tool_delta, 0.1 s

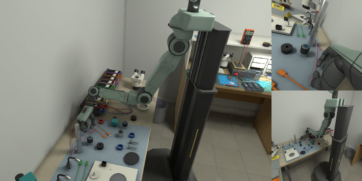R -253 956 1036, 19 97 -15, -62 0 -79, 6, tips 22 38 128, 24 74 130, 8 53 90, -13 49 79. Base. Camera 1745, 3 52 86, 100 -6 0

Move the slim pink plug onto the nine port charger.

R501501499509501468499t500500500i500500500m500500500r500500499 B500500500
